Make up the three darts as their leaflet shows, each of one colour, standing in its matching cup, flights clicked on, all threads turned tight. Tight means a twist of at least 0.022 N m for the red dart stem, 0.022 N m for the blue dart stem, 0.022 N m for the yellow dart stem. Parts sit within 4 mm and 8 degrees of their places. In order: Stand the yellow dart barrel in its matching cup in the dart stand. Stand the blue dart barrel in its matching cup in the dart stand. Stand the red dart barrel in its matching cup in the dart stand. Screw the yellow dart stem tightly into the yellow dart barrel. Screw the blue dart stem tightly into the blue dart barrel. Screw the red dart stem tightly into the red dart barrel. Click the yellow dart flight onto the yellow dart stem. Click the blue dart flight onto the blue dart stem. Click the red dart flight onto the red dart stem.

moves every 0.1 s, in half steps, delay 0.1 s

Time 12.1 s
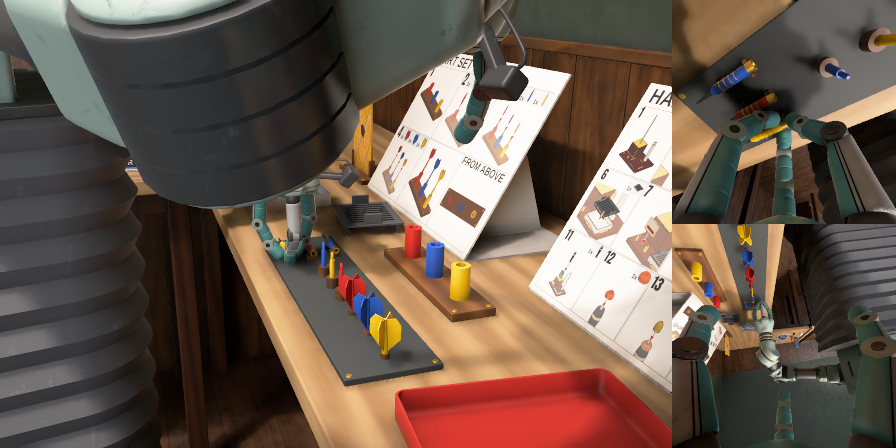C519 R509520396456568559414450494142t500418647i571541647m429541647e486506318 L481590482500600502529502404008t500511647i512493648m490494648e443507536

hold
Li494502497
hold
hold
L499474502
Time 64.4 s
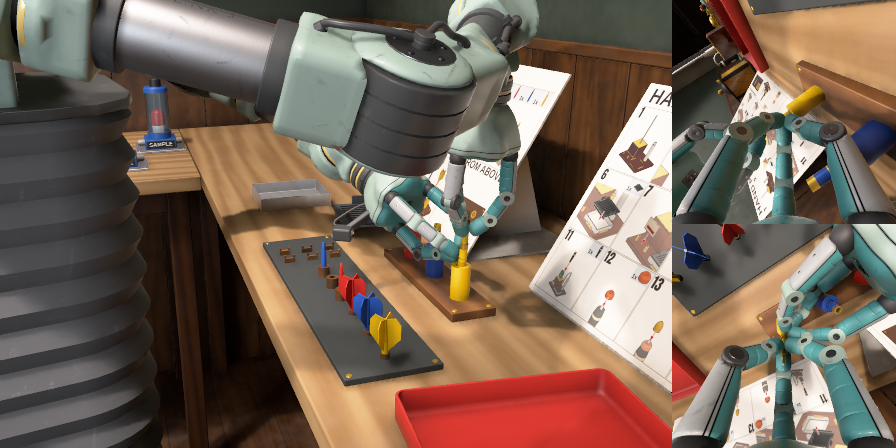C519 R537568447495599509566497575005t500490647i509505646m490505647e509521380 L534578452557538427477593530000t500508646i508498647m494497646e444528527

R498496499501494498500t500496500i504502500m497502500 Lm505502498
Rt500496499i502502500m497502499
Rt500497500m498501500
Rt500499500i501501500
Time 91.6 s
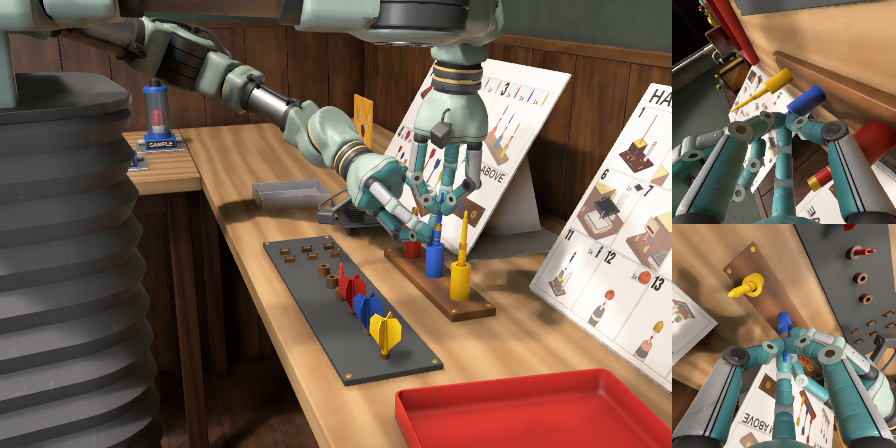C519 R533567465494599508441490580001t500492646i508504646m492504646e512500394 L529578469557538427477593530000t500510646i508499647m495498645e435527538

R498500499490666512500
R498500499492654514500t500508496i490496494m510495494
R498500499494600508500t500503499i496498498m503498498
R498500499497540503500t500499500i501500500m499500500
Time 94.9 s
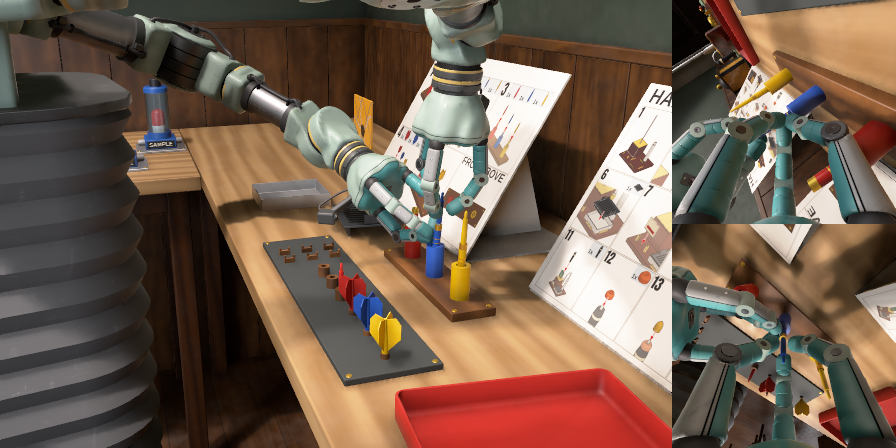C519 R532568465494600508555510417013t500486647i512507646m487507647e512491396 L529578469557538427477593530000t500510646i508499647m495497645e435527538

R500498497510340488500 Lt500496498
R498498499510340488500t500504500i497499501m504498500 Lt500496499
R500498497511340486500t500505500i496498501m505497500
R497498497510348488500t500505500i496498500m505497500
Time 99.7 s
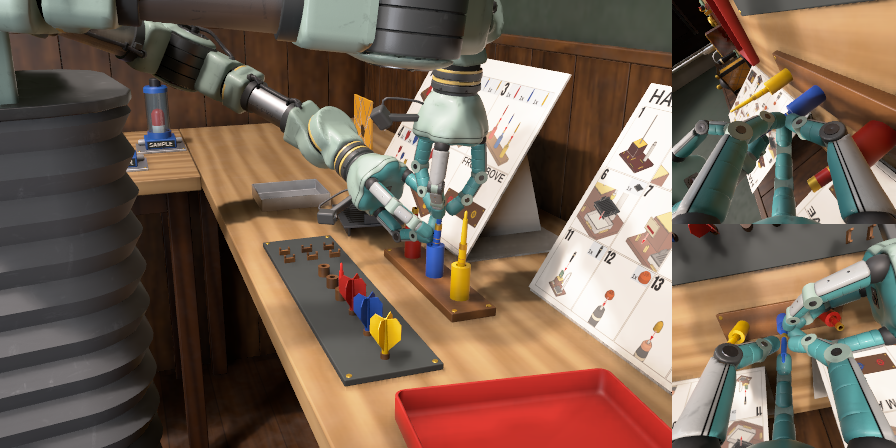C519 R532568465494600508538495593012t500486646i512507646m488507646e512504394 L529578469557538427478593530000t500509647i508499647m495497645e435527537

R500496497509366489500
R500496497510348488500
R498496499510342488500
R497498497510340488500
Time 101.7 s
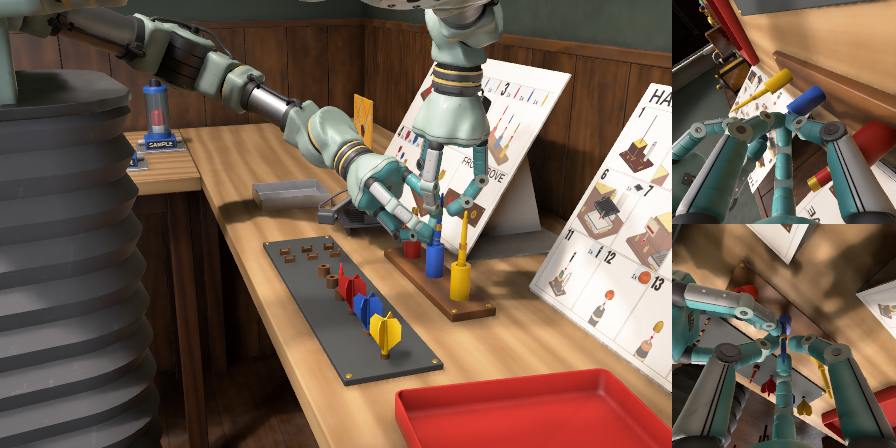C519 R532568465494599508553510416012t500485646i512507646m488507647e512491396 L529578469557538427478593530000t500509647i508499647m495497645e435527537

R498498499508340486500
R498498499508338486500t500504500i497499500m503498500
R498498499511338486500t500505500i497498500m504497500
R498498496510346488500i497498500m504497500
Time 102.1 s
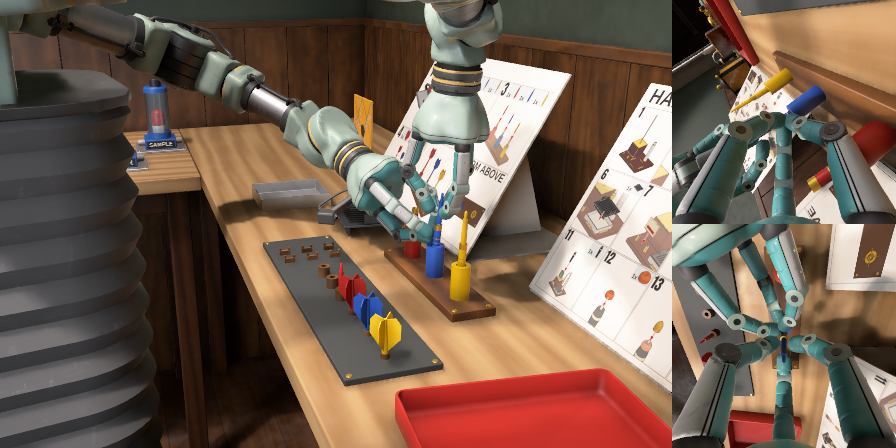C519 R532568465494599508599507486012t500486646i512507646m488507647e512490396 L529578469557538427478593530000t500509647i508499647m495497645e435527537

R498498496508386491500t500505500i496498500m505497500
Rt500500501i496498500m501500500
Rt500501500i499500500m502499499
R498498499t500505497i495497497m507496496
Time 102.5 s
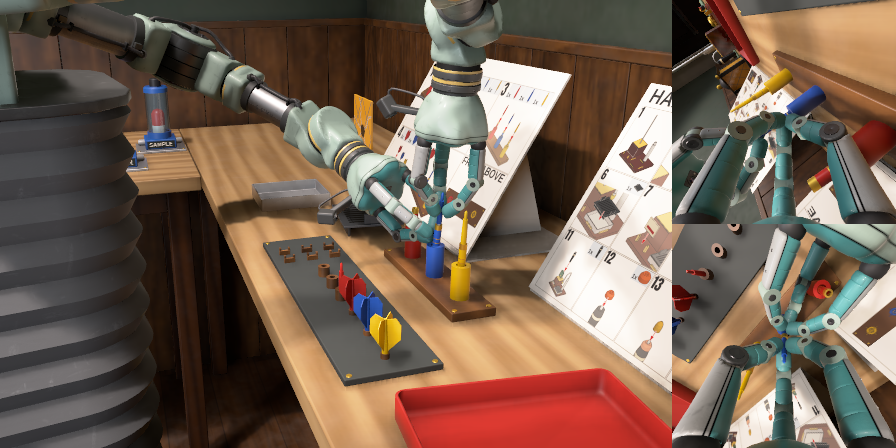C519 R532568465494599508584501554004t500490648i509505647m491505648e512489396 L529578469557538427478593530000t500509647i508499647m495497645e435527537

Rt500509495i491495494m511494493
Ri491494494
R498498499500508500500
R498496499497550503500
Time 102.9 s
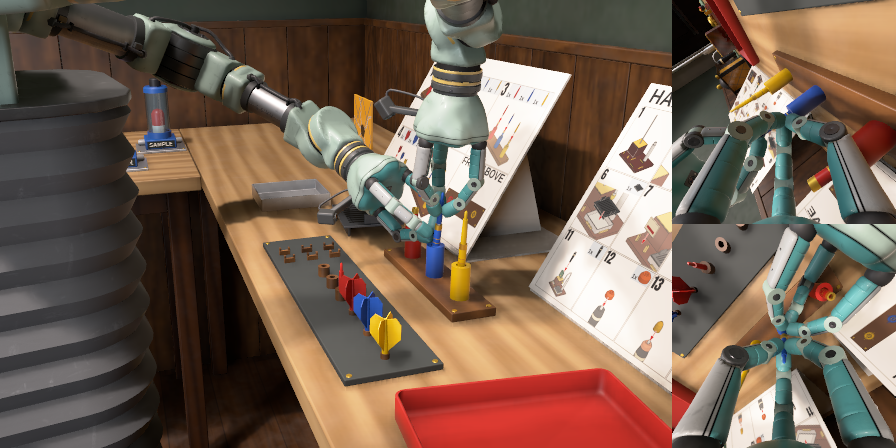C519 R532568465494599508583501555002t500491646i508505646m492504646e512489397 L529578469557538427478593530000t500509647i508499647m495497645e435527537

R498496499494598508500i492495495m510495495 Li495502497
R498496496493636512500
R500496497492656514500
R500498497492662514500t500509495i490494494m512494493
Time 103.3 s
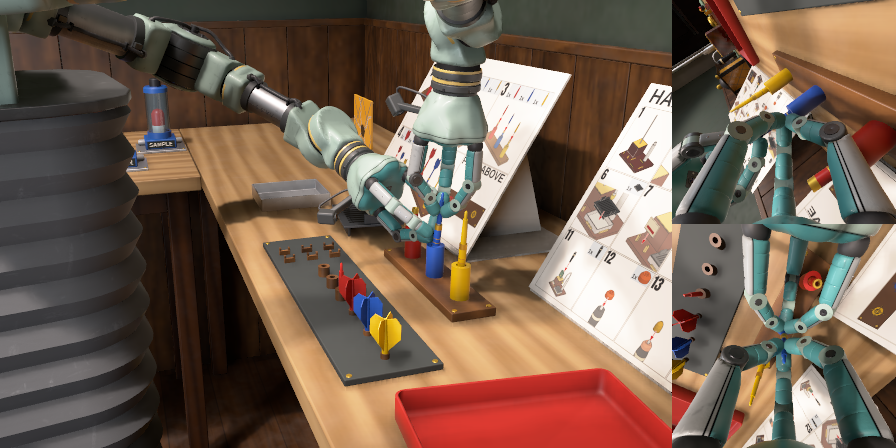C519 R532568465494599508599505509002t500491646i508505646m492504647e512490396 L529578469557538427478593530000t500509647i508499646m495497645e435527537

R498498499490664512500t500510495i488493493m513493492
R498498499490666512500t500510494i488493492m514492491
R498496499490666512500
R497496497492666514500
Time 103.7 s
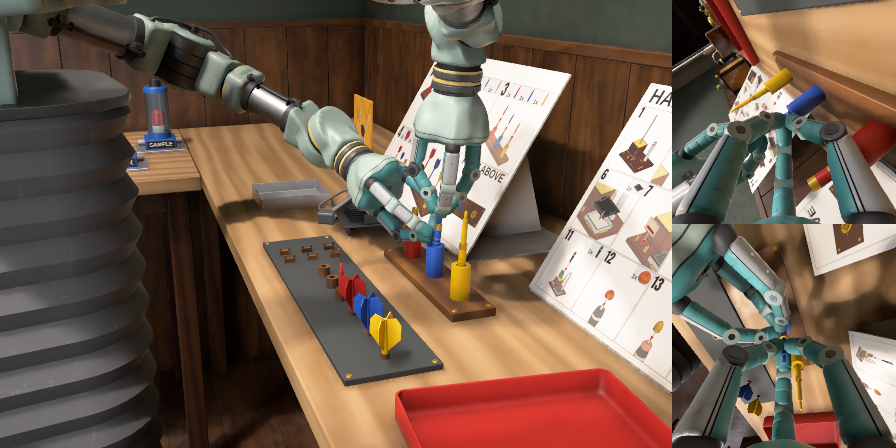C519 R532568465494599508577510437001t500491646i508504646m493504647e512491396 L529578469557538427478593530000t500509647i508499646m495497645e435527537

R498496496492666514500
R498496496492666514500
R500496497489666514500
R500496497489666514500e501522506
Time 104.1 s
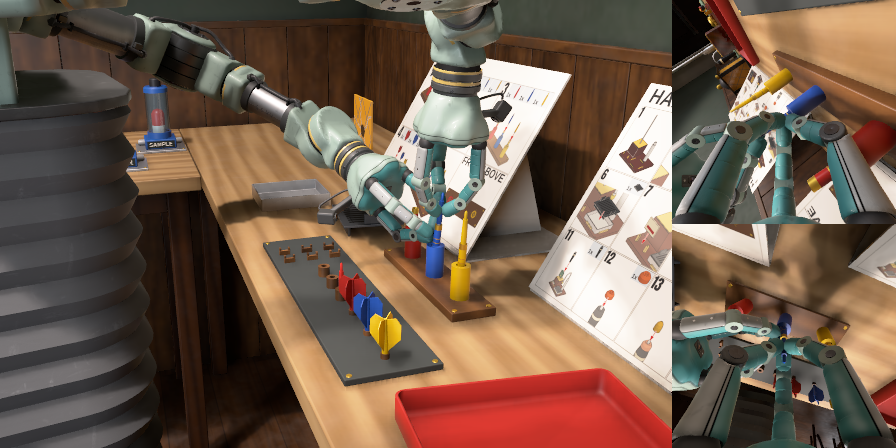C519 R532568465494599508498508400001t500491646i508504646m493504647e512492395 L529578469557538427478593530000t500509647i508499646m495497645e435527537

R498496499489666514500
R498498499490666512500
R498496496490666512500
R500496497490664512500
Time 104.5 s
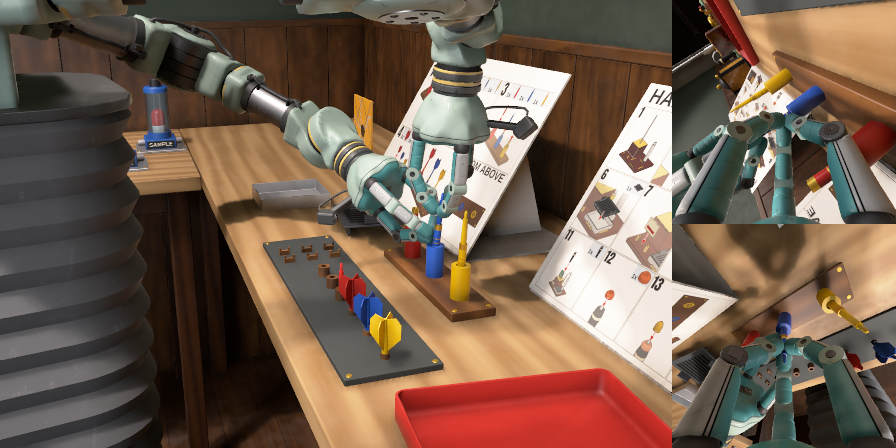C519 R532568465494599508421500439001t500491646i508504646m493504647e512495395 L529578469557538427477593530000t500509647i508499646m495497645e435527538

R498496496492666514500
R500498497492666514500
R498496496492666514500
R497496497489666514500
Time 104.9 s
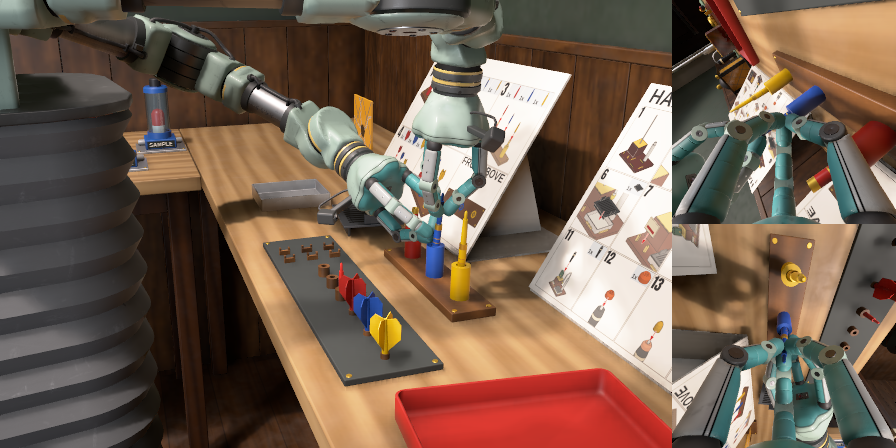C519 R532568465494599508403492523001t500491646i508504646m493504647e512498394 L529578469557538427477593530000t500509647i508499646m495497645e435527538

R497496497489666514500
R498496499489666514500
R498496499490664512500
R498496499492664514500
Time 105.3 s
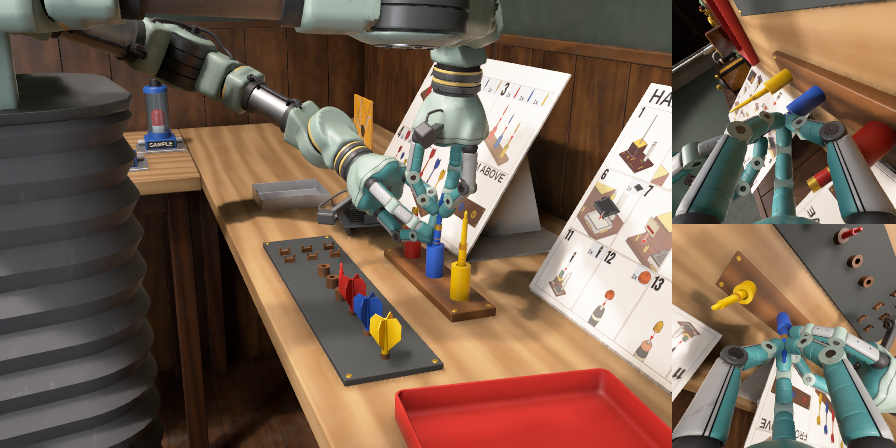C519 R532568465494599508458490590001t500491646i508504646m493504646e512501394 L529578469557538427477593530000t500509647i508499646m495497645e435527538

R497496497492654514500t500508496i491494494m510494494 Lt500497498
R498496496495602509500t500503499i497498498m504498498
R498498496497540503500t500499500i501501500m499501500
R498496499500502500500t500498500i502501500m498501500 Li496503498
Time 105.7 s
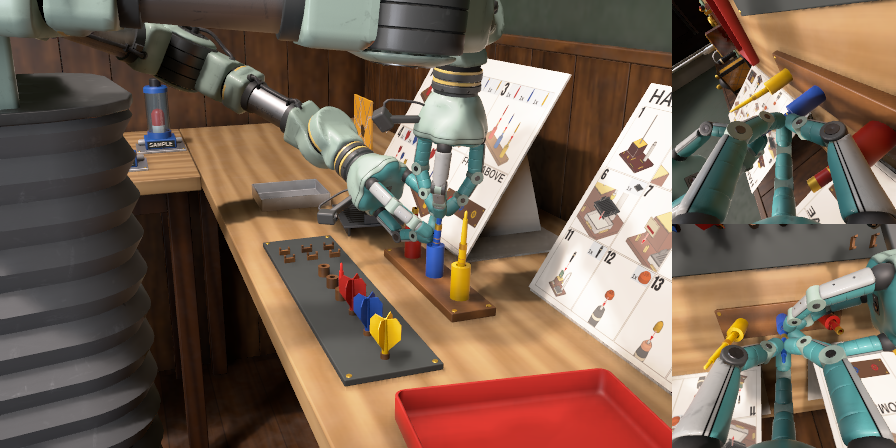C519 R532568465494599508541495591003t500491647i509505646m492504647e512504394 L529578469557538427477593530000t500509646i508499646m495497645e435527538

R498498499t500497500i502502500m497502500
Ri502501500
Ri501501500
Rt500498500i501501500m498501500
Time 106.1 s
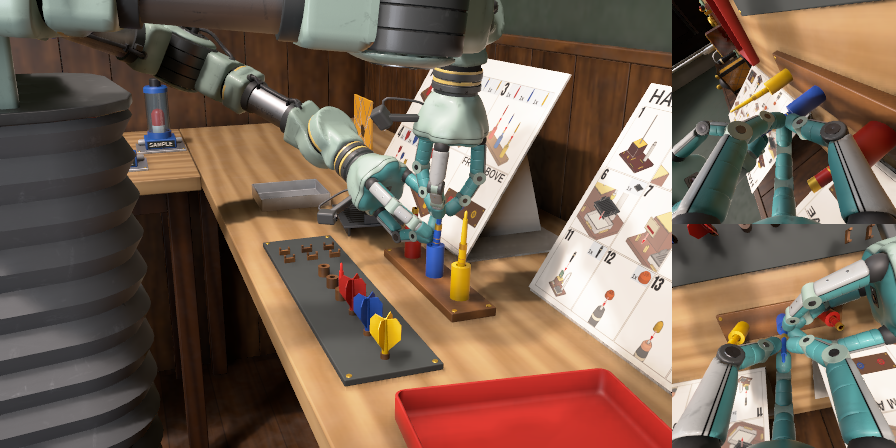C519 R532568465494599508539495592008t500488647i511506646m490506647e512504394 L529578469557538427477593530000t500509646i508499647m495497645e435527538

Rm498501500
R497498497501492498500
R497498497504450495500i501500501
R497496497506404492500
R500496497507366488500
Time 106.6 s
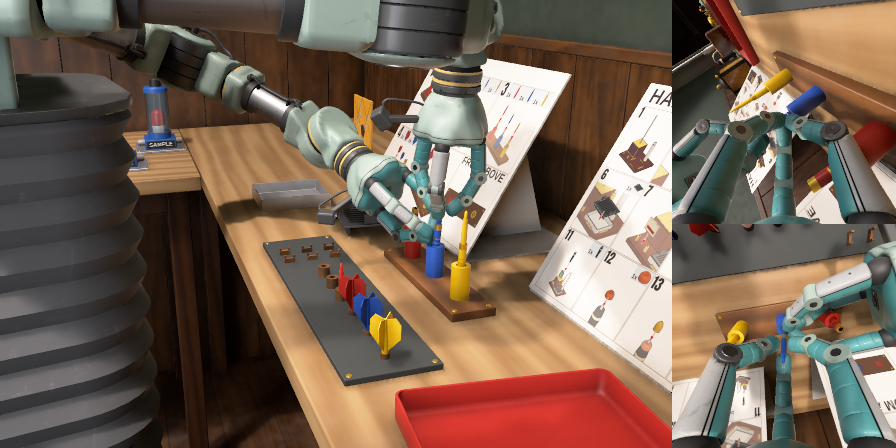C519 R532568465494599508533494594012t500486647i512507646m487507647e512504394 L529578469557538427477593530000t500509646i508499647m495497645e435527538

R500498497508348486500
R498498499508342486500
R498496499510340488500
R497498497510338488500
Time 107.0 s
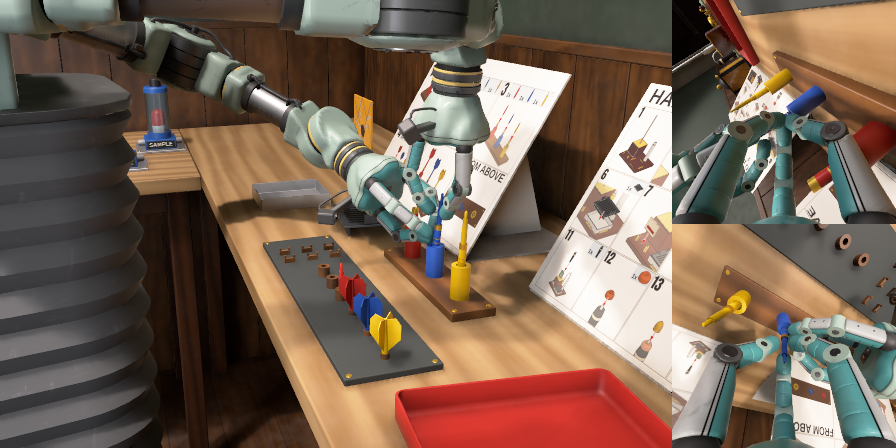C519 R532568465494599508459490591012t500486647i512507647m487507647e512501394 L529578469557538427477593530000t500509646i508499647m495497645e435527538

R500498497510338488500
R498498496510338488500
R500498497511338486500
R498496499511338486500
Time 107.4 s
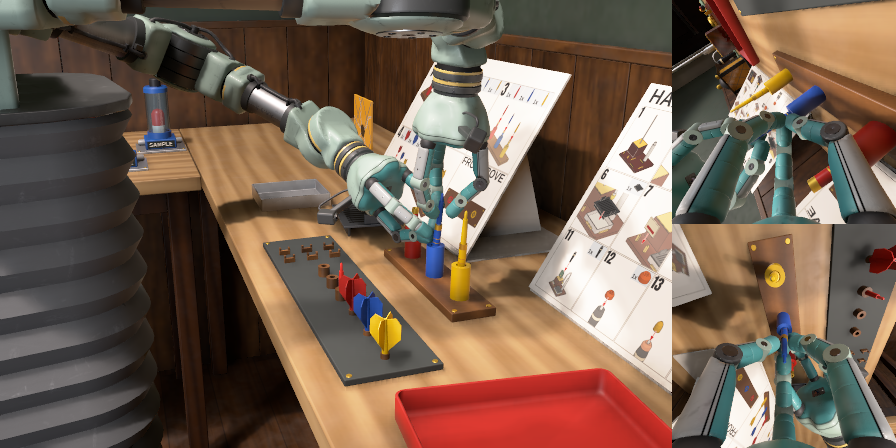C519 R532568465493599508402492516012t500486647i512507647m487507647e512497395 L529578469557538427477593530000t500509646i508499647m495497645e435527538

R498496499511338486500
R497498497510338485500
R497498497510338485500
R498498496510338485500
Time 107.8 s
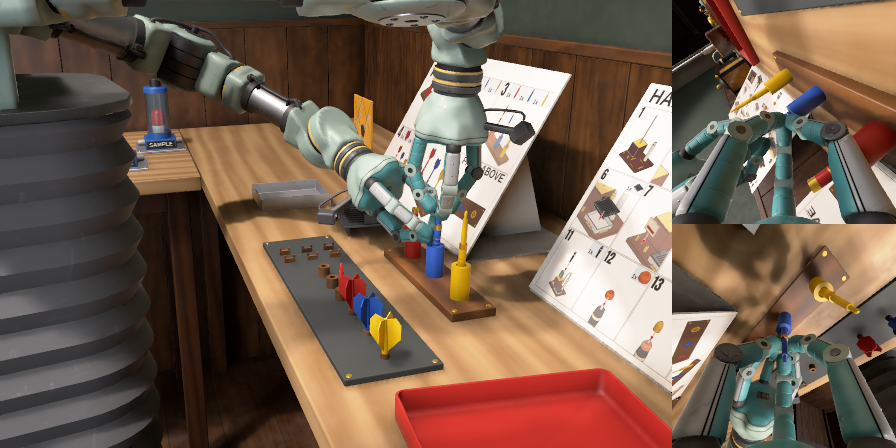C519 R532568465494599508424501435012t500486647i512507647m487507647e512494395 L529578469557538427477593530000t500509646i508499647m495497645e435527538

R497496497510338488500 Li495502497
R500498497510338488500
R498496499510338488500
R500496497510340488500
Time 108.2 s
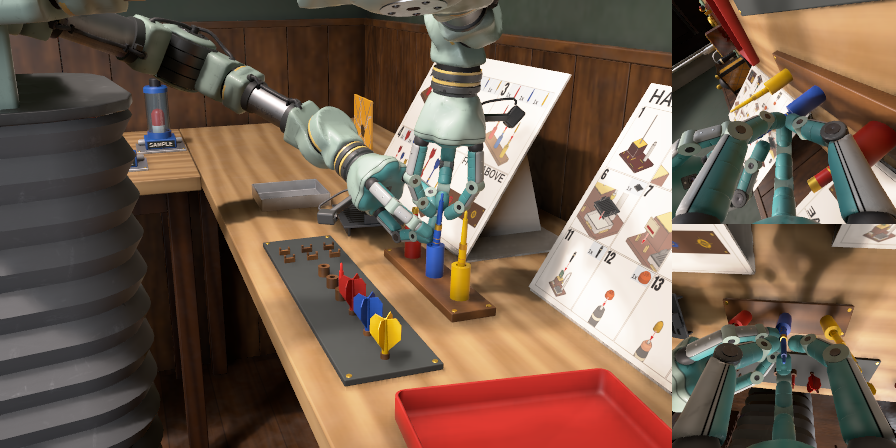C519 R532568465494599508491508401012t500486647i512507647m487507647e512493395 L529578469557538427477593530000t500509646i508499646m495497645e435527538

R498496499511340486500
R498498499511338486500
R497498497510338485500
R497498497508338486500
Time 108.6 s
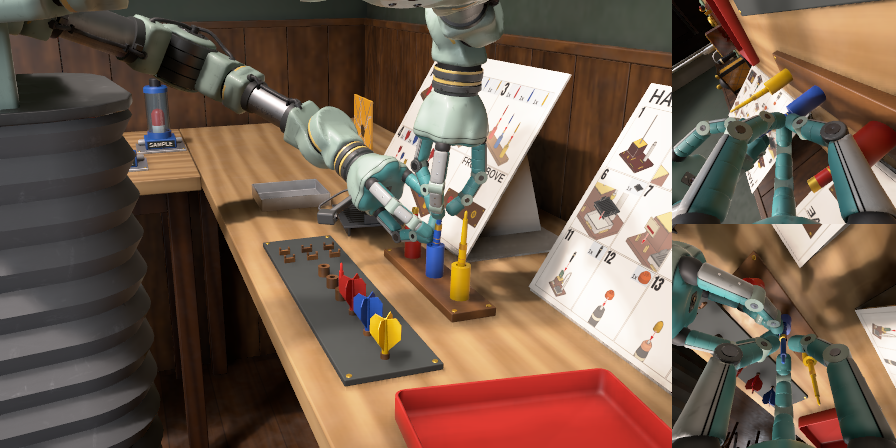C519 R533568465494599509570510429012t500486647i512507647m487507647e512491396 L529578469557538427477593530000t500509646i508499646m495497645e435527538

R497498497508338486500t500504500i495498500m504498500
R498498499510338488500t500505500i495497500m505497500
R500498497510346488500t500505500i494497500m505497500
R500496497508386491500t500505500i494497499m505497499
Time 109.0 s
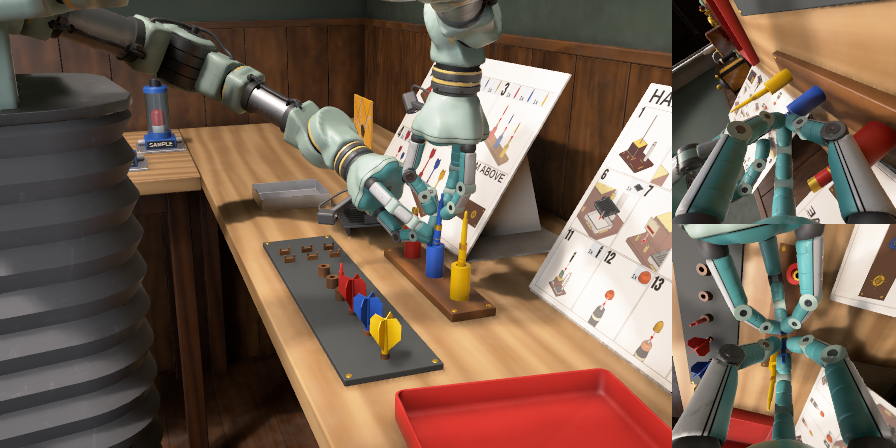C519 R532568465494600508599505509007t500489647i510506647m490506647e512490397 L529578469557538427477593530000t500509646i508499646m495497645e435527538

Rt500502499i497498498m503499498
Rt500506496i492495494m508496495
Rt500510494i487492491m513493492
Rt500511494i485491490m514492491
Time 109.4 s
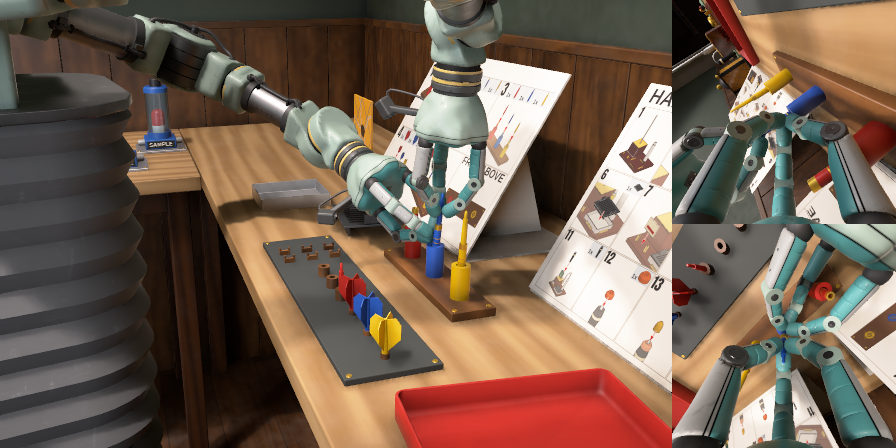C519 R532568465494599508584501555003t500490647i508505647m492504647e511489397 L529578469557538427477593530000t500509646i508499646m495497645e435527538

Ri486492491
R498496496500508500500m513493492
R498496496497548503500
R498496496494596508500
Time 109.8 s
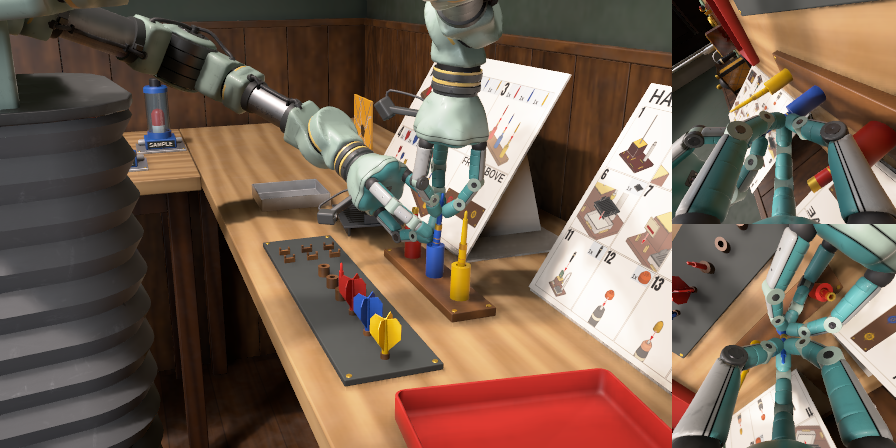C519 R532568465494599508584501555001t500491646i507504647m492504646e511489397 L529578469557538427477593530000t500509646i508499646m495497645e435527538

R498496499493636512500 Li496503498
R498496499492656514500
R498496499492664514500
R497496497490666512500
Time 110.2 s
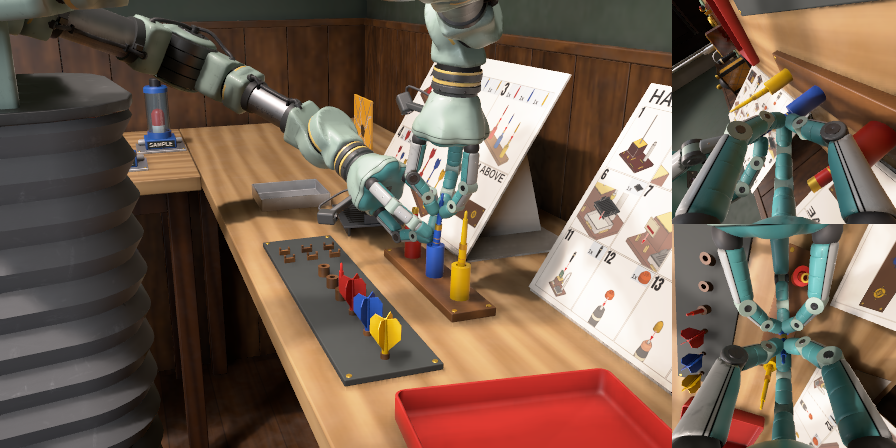C519 R532568465494599508600506499001t500491646i507504647m492504646e512490396 L529578469557538427477593530000t500509646i508499646m495497645e435527538

R497496497490666512500
R497496497490666512500
R498496499492666514500
R498496499492666514500
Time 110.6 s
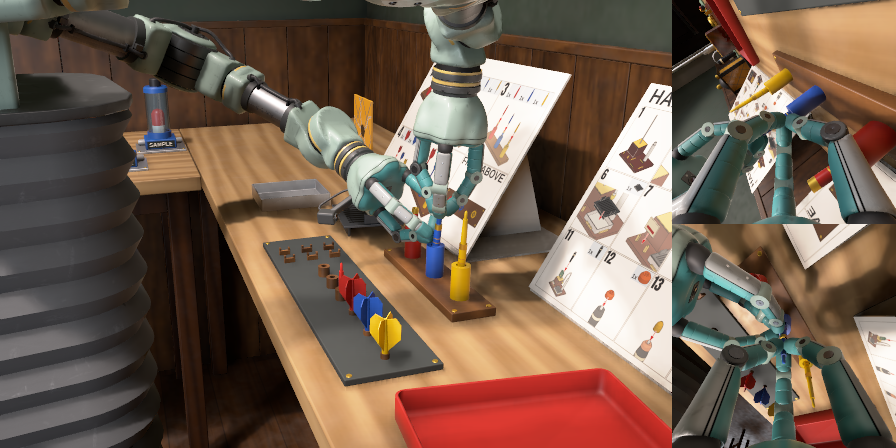C519 R532568465494600508561510421001t500491646i507504647m492504646e512491396 L529578469557538427477593530000t500509646i508499646m495497645e435527538

R500496497490664515500
R497496497490664515500
R498496499489666514500
R497496497490666512500
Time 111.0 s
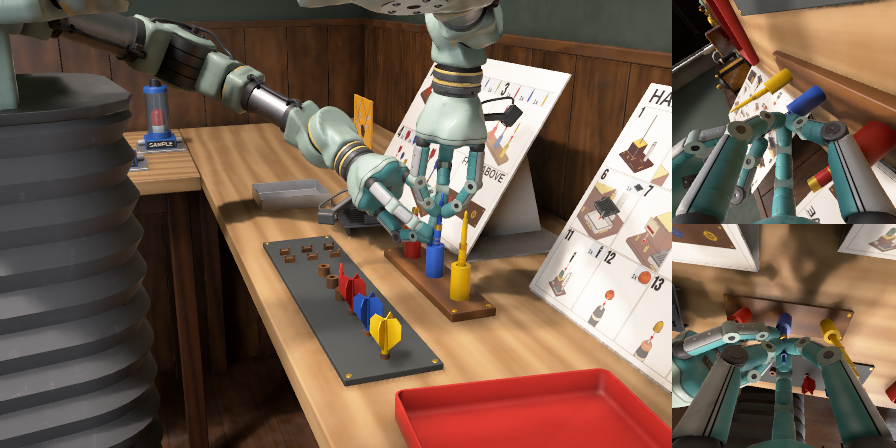C519 R532568465493599508477507403001t500491646i507504647m492504646e512493395 L529578469557538427477593530000t500509646i508499646m495497645e435527538

R498496499490666512500
R497496497490666512500
R500496497490666512500e499526504
R500496497490666515500
